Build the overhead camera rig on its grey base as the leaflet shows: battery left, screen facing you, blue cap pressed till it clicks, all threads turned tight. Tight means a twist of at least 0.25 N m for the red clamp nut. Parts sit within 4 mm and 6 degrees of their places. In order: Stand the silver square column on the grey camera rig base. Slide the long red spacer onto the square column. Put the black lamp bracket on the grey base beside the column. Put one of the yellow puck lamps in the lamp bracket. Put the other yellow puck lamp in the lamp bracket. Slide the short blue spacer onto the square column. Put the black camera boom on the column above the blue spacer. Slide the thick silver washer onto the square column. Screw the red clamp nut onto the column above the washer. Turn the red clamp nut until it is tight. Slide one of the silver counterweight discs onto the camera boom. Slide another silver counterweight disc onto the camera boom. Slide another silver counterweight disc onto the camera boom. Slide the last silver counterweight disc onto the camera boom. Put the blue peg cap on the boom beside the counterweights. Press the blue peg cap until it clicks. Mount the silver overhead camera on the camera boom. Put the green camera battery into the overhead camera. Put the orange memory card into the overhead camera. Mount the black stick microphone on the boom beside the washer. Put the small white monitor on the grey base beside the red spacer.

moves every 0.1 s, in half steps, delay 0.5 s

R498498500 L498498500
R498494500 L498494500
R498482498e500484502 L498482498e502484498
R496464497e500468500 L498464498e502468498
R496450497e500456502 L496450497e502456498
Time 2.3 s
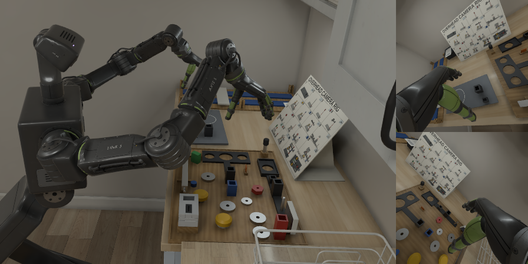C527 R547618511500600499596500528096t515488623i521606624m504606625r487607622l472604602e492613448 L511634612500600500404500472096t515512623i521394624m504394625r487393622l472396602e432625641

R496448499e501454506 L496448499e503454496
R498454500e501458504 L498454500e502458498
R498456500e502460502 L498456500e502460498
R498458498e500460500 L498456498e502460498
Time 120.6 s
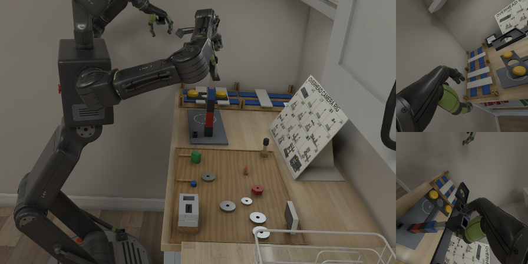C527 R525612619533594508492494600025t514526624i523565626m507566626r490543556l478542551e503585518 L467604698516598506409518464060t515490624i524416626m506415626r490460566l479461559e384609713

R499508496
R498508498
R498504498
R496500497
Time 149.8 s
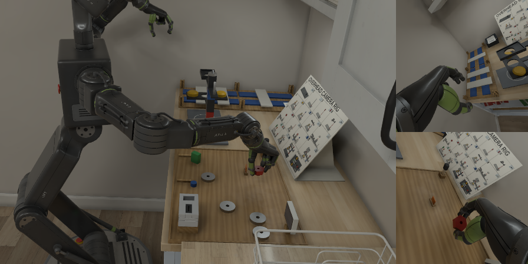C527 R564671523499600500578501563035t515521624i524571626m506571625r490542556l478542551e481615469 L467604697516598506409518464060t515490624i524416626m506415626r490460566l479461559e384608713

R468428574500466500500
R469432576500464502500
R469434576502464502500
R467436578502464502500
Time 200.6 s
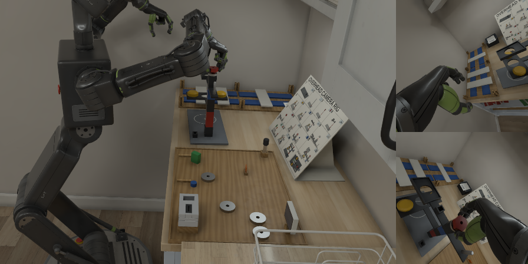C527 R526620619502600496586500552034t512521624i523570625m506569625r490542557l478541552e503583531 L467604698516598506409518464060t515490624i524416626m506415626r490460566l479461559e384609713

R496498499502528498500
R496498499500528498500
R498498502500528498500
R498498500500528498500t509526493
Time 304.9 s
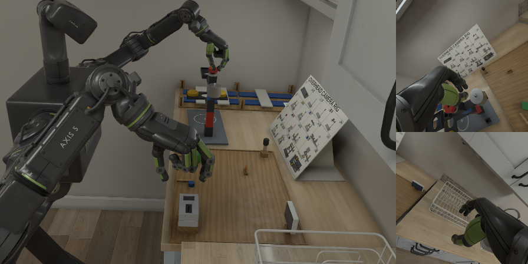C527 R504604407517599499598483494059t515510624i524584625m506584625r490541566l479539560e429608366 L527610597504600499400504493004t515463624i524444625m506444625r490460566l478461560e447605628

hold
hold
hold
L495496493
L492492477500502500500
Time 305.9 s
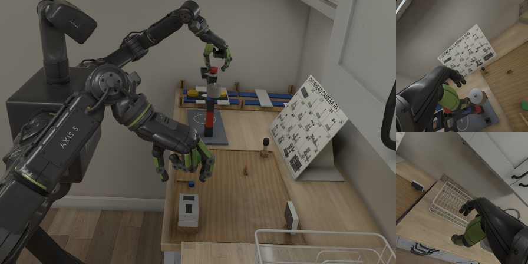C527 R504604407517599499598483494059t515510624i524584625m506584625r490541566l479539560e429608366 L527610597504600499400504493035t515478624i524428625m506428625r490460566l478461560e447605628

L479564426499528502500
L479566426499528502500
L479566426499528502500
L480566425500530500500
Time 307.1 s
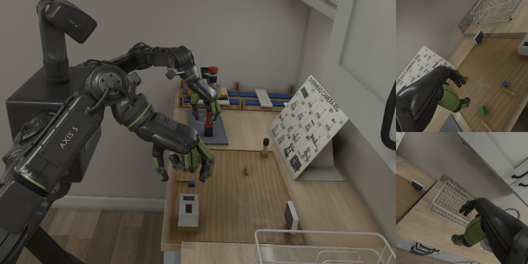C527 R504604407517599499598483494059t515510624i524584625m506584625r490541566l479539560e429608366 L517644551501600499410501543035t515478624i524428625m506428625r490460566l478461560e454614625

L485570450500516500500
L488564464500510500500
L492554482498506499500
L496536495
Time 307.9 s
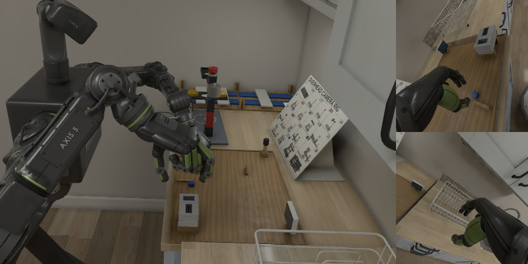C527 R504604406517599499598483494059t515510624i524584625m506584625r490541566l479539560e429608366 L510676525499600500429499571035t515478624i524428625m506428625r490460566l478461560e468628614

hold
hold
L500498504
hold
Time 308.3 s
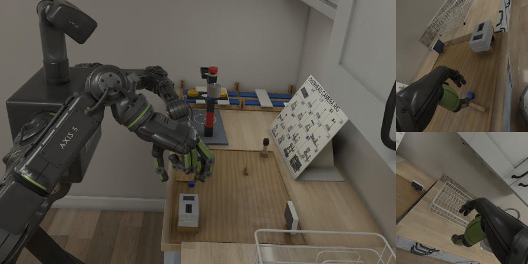C527 R504604406517599499598483494059t515510624i524584625m506584625r490541566l479539560e429608366 L510681524500600500430500572035t515478624i524428625m506428625r490460566l478461560e468631614

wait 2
L497510501
L497524501503500499500
L497532501
L496534503e499510497
L498530503
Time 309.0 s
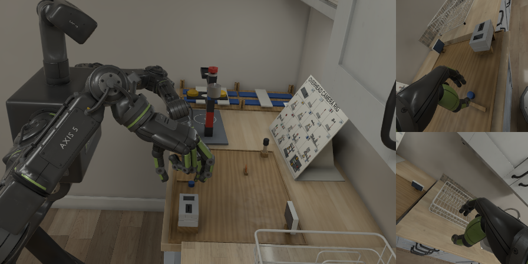C527 R504604407517599499598483494059t515510624i524584625m506584625r490541566l479539560e429608366 L510681524500600500430500572035t515478624i524428625m506428625r490460566l478461560e468631614

L499522502
Lt500494500i500504500m500504500
Lt500494500
Lt501495500i500504500m500504500
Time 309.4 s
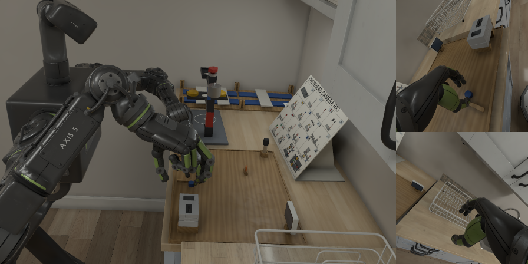C527 R504604407517599499598483494059t515510624i524584625m506584625r490541566l479539560e429608366 L510686524500600501430500572035t515478624i524428625m506428625r490460566l478461560e468633613

L500518504t501495500i500504500m500504500
Li500504500m500504500
Li500505500m500504500
Lt501499500i500505500m500504500
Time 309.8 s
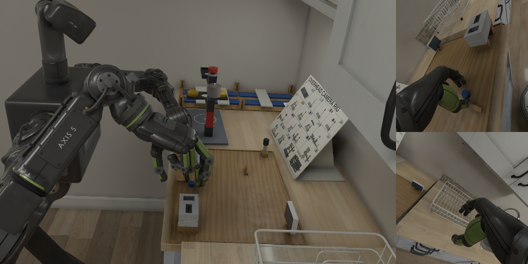C527 R503604406517599499598483494059t515510624i524584625m506584625r490541566l479539560e429608366 L510689524500600501430499572033t514479624i524430625m506430625r490460566l478461560e468634612

Li500505500m500504500
Li500505500m500504500
Li500504500m500505500
Lt501498500i499500500m501500500
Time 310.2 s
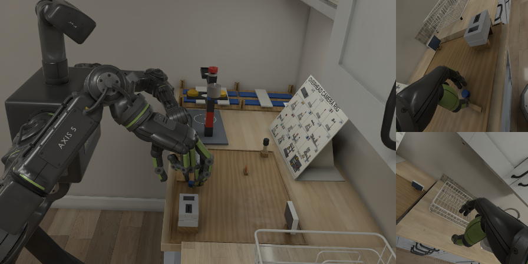C527 R503604406517599499598483494059t515510624i524584625m506584625r490541566l479539560e429608366 L510689524500600502430499572028t514478624i524435625m506434625r490460566l478461560e468634612

Lt501492499i499502499m500502499l501500499
Lt502484497i499505498m500504498r500500497l501500498
Lt502477495i499509497m499508497l501500497
Lm499507497r500500497
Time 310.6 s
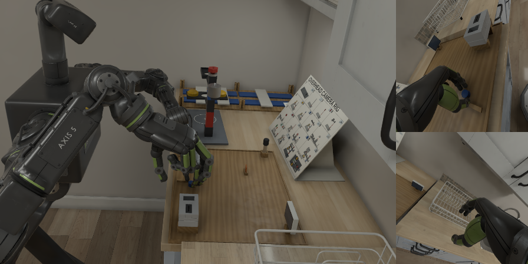C527 R503604406517599499598483494059t515510624i524584625m506584625r490541566l479539560e429608366 L510689524500600502430499572023t514479624i524442625m506440625r490460566l478461560e468634612

Lt502484497i499504499m500504499r500500497l501500497
L501514503t501491499i499501500m500501500r500500497
L500496504t501493499i499501500r500499498l500499498
L498476503
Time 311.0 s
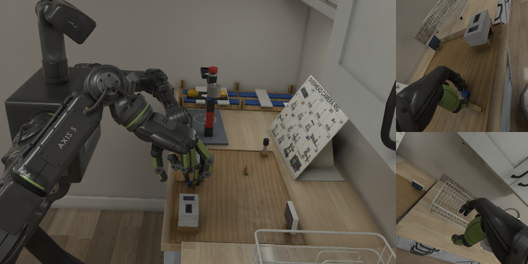C527 R503604407517599499598483494059t515510624i524584625m506584625r490541566l479539560e429608366 L510689524500600502430499571019t514478624i523445624m506443624r490460565l479461559e468634612

L498460503
L498456503t500496500i500501500m500503500
L497470501t500496500i500501500r499499500
Lt499499501i501496501m500498501r500500506l500501506
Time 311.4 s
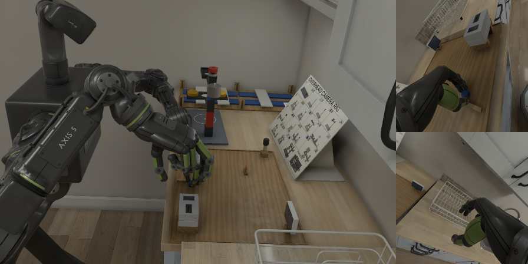C527 R504604406517599499598483494059t515510624i524584625m506584625r490541566l479539560e429608366 L510689524501600501430500572014t515474624i523446624m506444624r490460561l479461555e468634613

Lt499499501i501496501
Lt500498501
Lt500497500i500502500m500501500l500500501
Lt500500499i500499500m500499500
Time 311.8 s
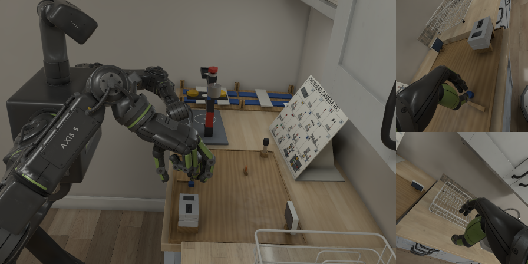C527 R504604407516599499598483494059t515510624i524584625m506584625r490541566l479539560e429608366 L510682524500600501430500571004t516466623i523447624m506446624r490460560l479460554e468631613

Lt500508500i500492500m500492500
Lt500514501i500486501m500485501
Lt500513501i500486500m500486501
hold
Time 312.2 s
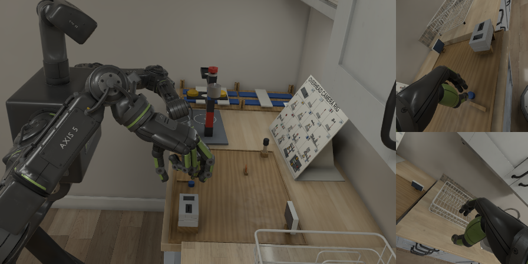C527 R504604406517599499598483494059t515510624i524584625m506584625r490541566l479539560e429608366 L510681524500600501430500571005t515464624i523444625m506444625r490460566l479461560e468631613

hold
hold
hold
L498486503500506500500
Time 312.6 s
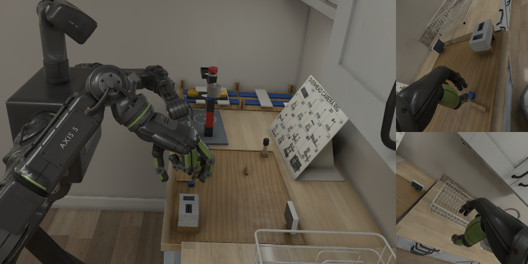C527 R504604407517599499598483494059t515510624i524584625m506584625r490541566l479539560e429608366 L510681524500600501430500572018t515470624i524437625m506436625r490460566l479461560e468631613

L498474503498512499500
L498486503497514501500
L498514503499510502500
L499522502500506500500
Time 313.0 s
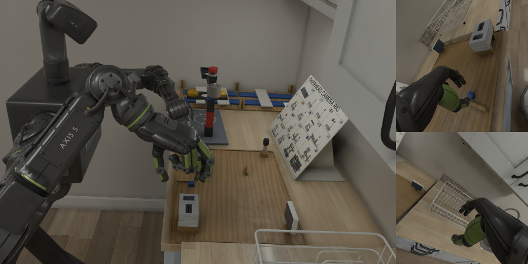C527 R504604407517599499598483494059t515510624i524584625m506584625r490541566l479539560e429608366 L510681524500600501430500571035t515478624i523428625m506428626r490460566l479461560e468631613

L497510501
hold
hold
L499512502
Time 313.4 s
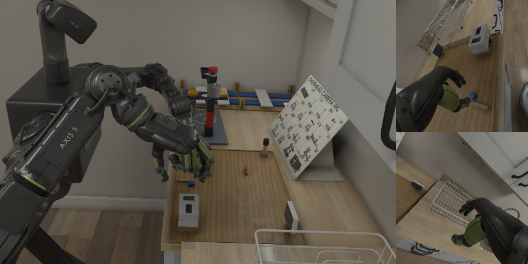C527 R504604407517599499598483494059t515510624i524584625m506584625r490541566l479539560e429608366 L510679524500600500436500577035t515478624i523428625m506428626r490460566l479461560e468629614

L499526502
L497534501
L497532501
L497528501
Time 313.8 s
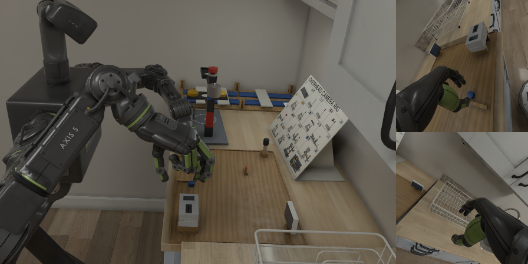C527 R504604407517599499598483494059t515510624i524584625m506584625r490541566l479539560e429608366 L510681524500600500437500578035t515478624i523428625m506428626r490460566l479461560e467630614

L497520501
L496520503t500494500i500504500m500506499
hold
Li500504500m500505500
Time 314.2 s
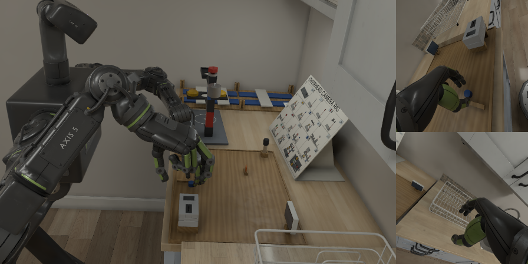C527 R504604407517599499598483494059t515510624i524584625m506584625r490541566l479539560e429608366 L510687524500600500437500578035t515478624i523428625m506428626r490460566l479461560e467632614

Li500504500m500504500
Lt501494500i500504500m500504500
Li500504500m500505500
Lt501499500i500504500m500505500
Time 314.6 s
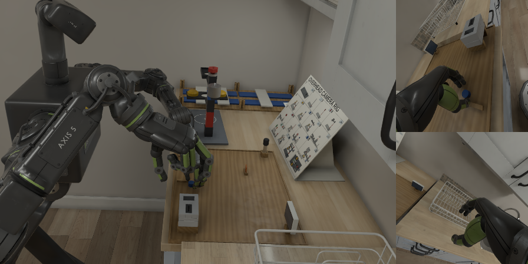C527 R503604406517599499598483494059t515510624i524584625m506584625r490541566l479539560e429608366 L510688524500600501437500578031t514478624i523431625m506433625r490460566l479461560e467634613

Li500504500m500505500
Li500504500m500504500
R501498503 Lt501498500i500504500
Lt501495500i500501500
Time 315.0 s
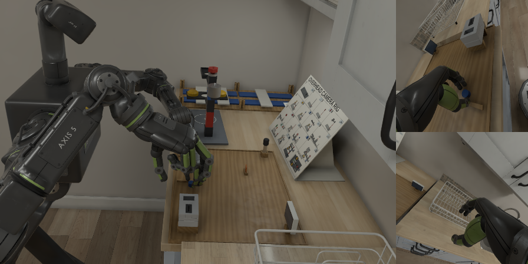C527 R503604407517599499598483494059t515510624i524584625m506584625r490541566l479539560e429608366 L510688524500600501437499578027t514478625i523436625m506437625r490460566l479461560e468634613

Lt502488498i500503499m500503498r500500499l500499498
Lt502481496i499506498m500507497r500500497l501500497
Lt503476494i499508497m500508496l501500497
Lt502480495i499504498m500505498r500500497l501499497
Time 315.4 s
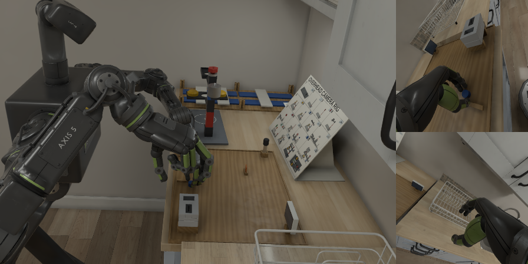C527 R503604406517599499598483494059t515510624i524584625m506584625r490541566l479539560e429608366 L510688524500600501437499578022t514479624i524440625m506443625r490460566l479461560e468634613

Lt502487498i499500500m500502499r500500497l500500498
L500514500t501493499i500498501m500500501l500500498
L499498502m500501500r499499498l500499499
L499480502m500501500r499499500l500499500
L502462501t501493500i500502500m500504499
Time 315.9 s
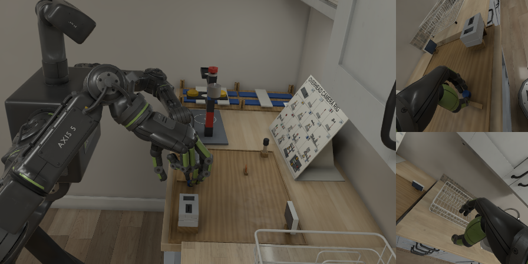C527 R503604407517599499598483494059t515510624i524584625m506584625r490541566l479539560e429608366 L510689524500600501437499578013t514475624i523446624m506447623r491460563l479461557e467634613

L499454502t500495500m500501500
L496470503t500495499i500503499m500500499
L495488502t500498501i501498501m500495501r500501505l500501505
hold
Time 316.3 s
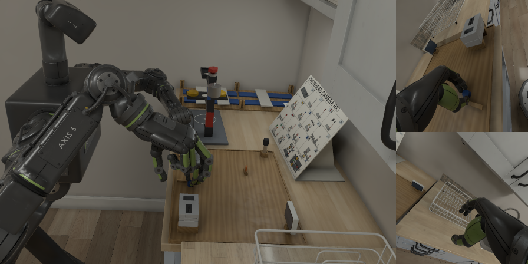C527 R503604407517599499598483494059t515510624i524584625m506584625r490541566l479539560e429608366 L510688524500600501437499578013t515473624i523444624m506445625r490459560l479460555e467634613

Lt500499501
Li500501500m500501500
L497498501t500501500i500499500m500499500
Lt500508500i500492500m500492500
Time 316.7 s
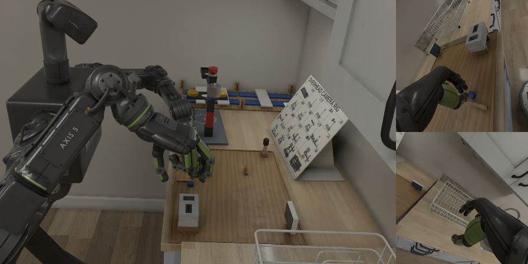C527 R504604406517599499598483494059t515510624i524584625m506584625r490541566l479539560e429608366 L510681524500600500437500578002t515464623i523447624m506448623r490459561l479460555e467631614

Lt500513500i500486500m500485500
Lt500512500i500486500m500487500
hold
hold
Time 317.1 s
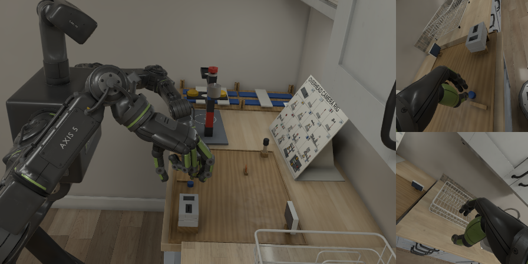C527 R504604407517599499598483494059t515510624i524584625m506584625r490541566l479539560e429608366 L510681524500600500437500578004t516464624i524445625m506444625r490460566l478461560e467631614

hold
hold
L496488503500496500500
L495474502500490500500
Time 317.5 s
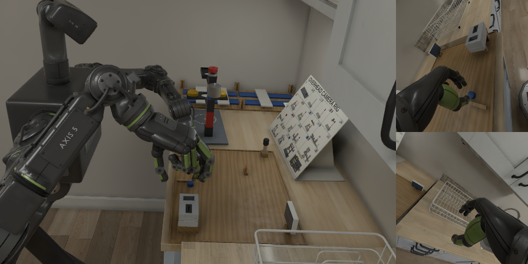C527 R504604407517599499598483494059t515510624i524584625m506584625r490541566l479539560e429608366 L510681524500600500437500578031t515476624i524430625m506430625r490460566l478461560e467631614

L497486501500490500500
L497514501500494500500
L497520501
L497510501
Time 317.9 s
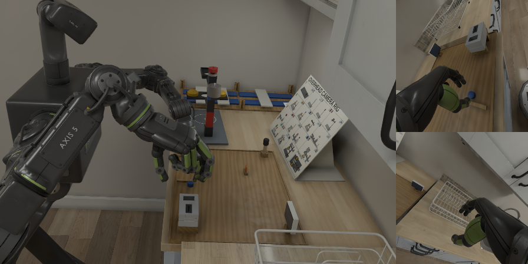C527 R504604407517599499598483494059t515510624i524584625m506584625r490541566l479539560e429608366 L510680524500600500436500577035t515478624i524428625m506429625r490460566l478461560e467630614

L499500502
hold
hold
L497508501
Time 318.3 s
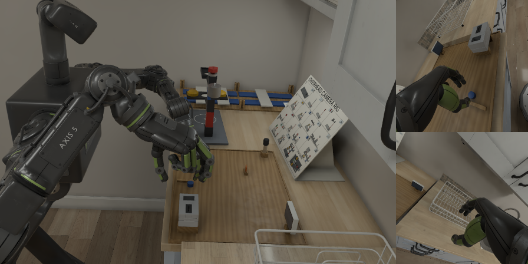C527 R504604407517599499598483494059t515510624i524584625m506584625r490541566l479539560e429608366 L509681524500600500433500574035t515478624i524428625m506429625r490460566l478461560e467631614

L497520501498498499500
L497530501
L496534503
L497530501
L497524501
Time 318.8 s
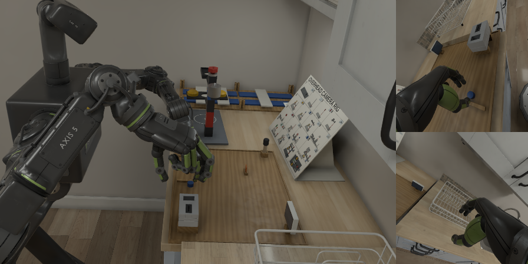C527 R504604407517599499598483494059t515510624i524584625m506584625r490541566l479539560e429608366 L510681524500600500433500574035t515478624i524428625m506429625r490460566l478461560e467631614

L498518503t500498500i500502500m500501500
Lt500496500i500505500m500504500
L498518503m500504501
Lt501497501i500505500m500504501
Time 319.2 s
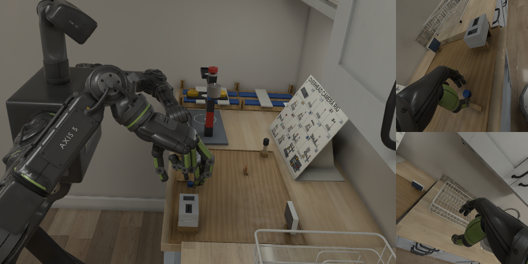C527 R504604407517599499598483494059t515510624i524584625m506584625r490541566l479539560e429608366 L509689524500600499432501573036t515479624i524428625m506429625r490460566l478461560e466635613

L500518504i500505500m500505500
Lt501496501i500505500m500506500
Lt501495500i500505500m500506500
Lt501494500i500505500m500505500
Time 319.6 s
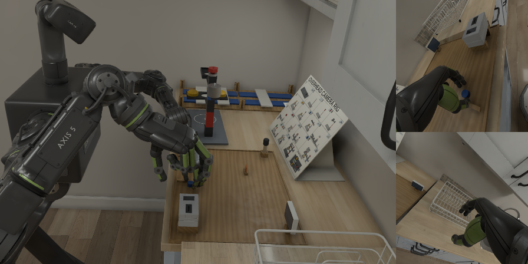C527 R503604406517599499598483494059t515510624i524584625m506584625r490541566l479539560e429608366 L509689524500600500432500573032t514479624i524431625m506431625r490460566l478461560e467636613

Lt501494500i500505500m500505500
Lt501494500i500504500
Lt501493500
Lt501492500
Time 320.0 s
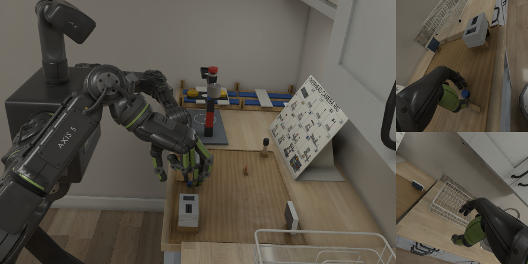C527 R503604406517599499598483494059t515510624i524584625m506584625r490541566l479539560e429608366 L509689523500600500432500573025t514479624i524438625m506438626r490460566l478461560e467635613

Lt501493499i499502499m500502499
Lt502486497i499505498m500505498r500500498l501500498
Lt503478494i498508497m499508496r500500497
Lt502480495m499507497r500500497l501500497
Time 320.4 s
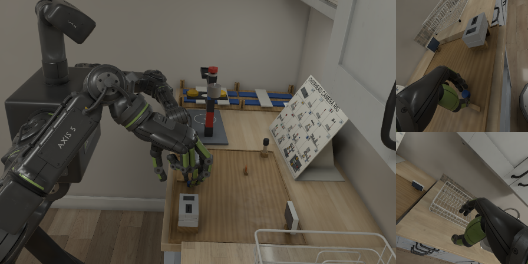C527 R503604407517599499598483494059t515510624i524584625m506584625r490541566l479539560e429608366 L509688524500600500432500573020t514478625i524443625m506443626r490460566l478461560e467635613

Lt502487498i500502500m500503499r500500497
L501504503t501490499i500500501m500502500l500500498
L501486503r500499498l500499498
L501466503t501491498i500502499r500499499
L501454503t501492498i500503499m500505498r500499500
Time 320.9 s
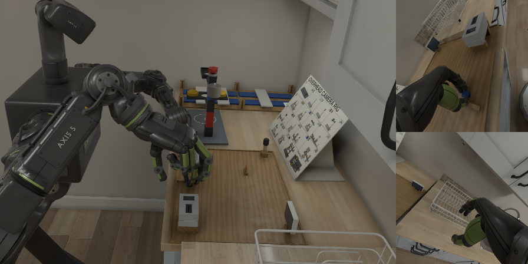C527 R503604407517599499598483494059t515510624i524584625m506584625r490541566l479539560e429608366 L509689524500600500432500573012t514475624i523448624m506446624r490460564l479461558e467635613

L497464501t501495499i500499500m500500499
L495484502t500503501i501494501m500495501r500500502l500501502
Lt499500502r500501505l500501505
hold
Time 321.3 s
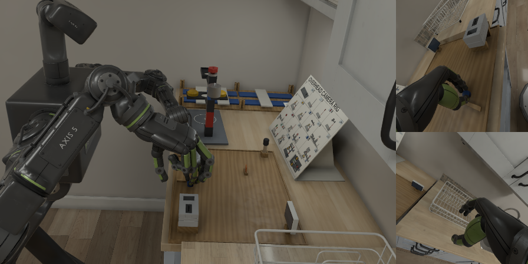C527 R504604406516599499598483494059t515510624i524584625m506584625r490541566l479539560e429608366 L509687524500600500432500573006t515468624i523448625m506447625r490459561l479460555e467635613

hold
L497498501t500502500i500499500
Lt500507500i500494501m501494501
Lt500511500i500488501m501487501
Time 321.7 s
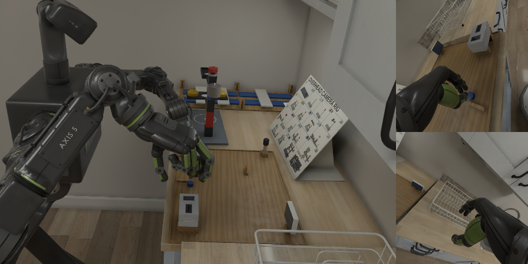C527 R504604406517599499598483494059t515510624i524584625m506584625r490541566l479539560e429608366 L509681524500600500432501573004t516465623i523446625m506446624r490459562l478460556e467632614

Lt500511500i500487500m500486500
hold
Lt500504500
Li500498500
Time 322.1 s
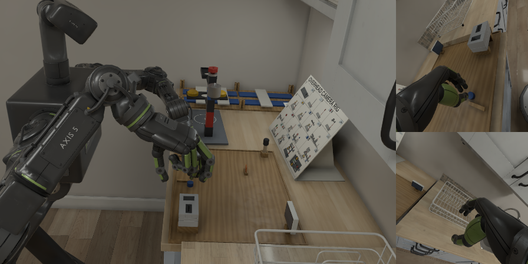C527 R504604407517599499598483494059t515510624i524584625m506584625r490541566l479539560e429608366 L509681524500600500432501573010t515467624i524442625m506442625r490460566l478461560e467632614

hold
L498492503500502500500
L498478503500504500500
L498480503500506500500
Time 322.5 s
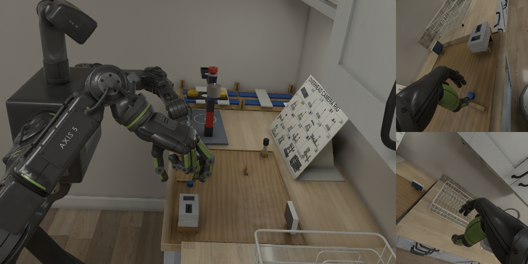C527 R504604407517599499598483494059t515510624i524584625m506584625r490541566l479539560e429608366 L509681524500600500432501573033t515477624i524429625m506429625r490460566l478461560e467632614

L498504503
L499520502500502500500
L499514502
hold
hold
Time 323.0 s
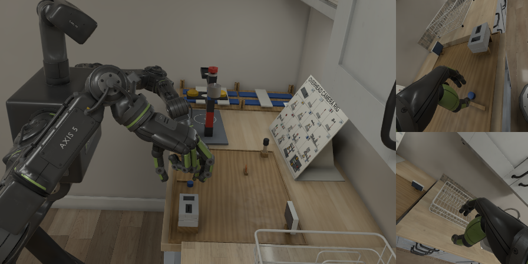C527 R504604407517599499598483494059t515510624i524584625m506584625r490541566l479539560e429608366 L509679524500600500433500574035t515478624i524428625m506428625r490460566l478461560e467631614

hold
hold
L496512503
L497528501
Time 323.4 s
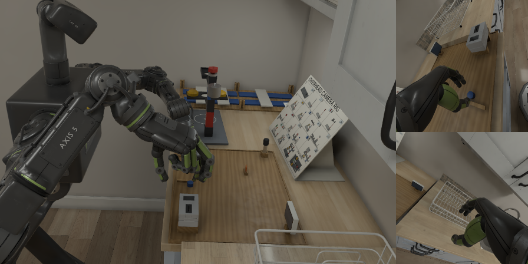C527 R504604407517599499598483494059t515510624i524584625m506584625r490541566l479539560e429608366 L509681524500600500435500576035t515478624i524428625m506428625r490460566l478461560e467632614

L497534501
L497534501
L497530501501500498500
L497522501
L496522503t501494500i500505500m500505500
Lt501495500
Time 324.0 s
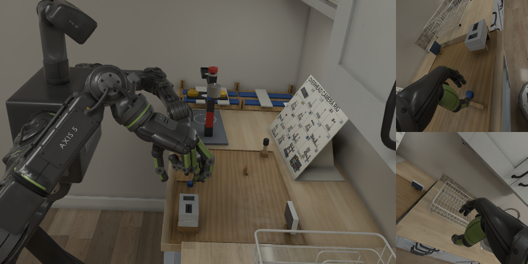C527 R504604407517599499598483494059t515510624i524584625m506584625r490541566l479539560e429608366 L509684524500600500435500576035t515478624i524428625m506428625r490460566l478461560e466633614

Li500505500m500505500
Lt502495500i500505500m500505500
Li500505500m500505500
Li500505500m500505500
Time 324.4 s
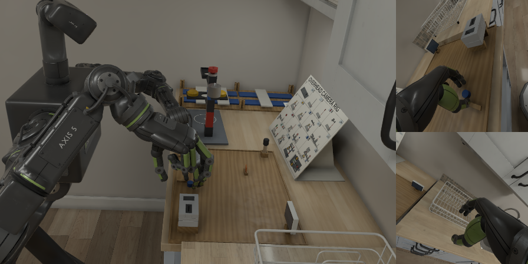C527 R503604407517599499598483494059t515510624i524584625m506584625r490541566l479539560e429608366 L509688524501600500435500576036t514479624i524428625m506429625r490460566l478461560e466636613

Lt502500500i500505500m500505500
Li500505500m500505500
Lt502497500i500501499m500501499
R501498503 Lt502489499i499503499m500502498r500500499l501500498
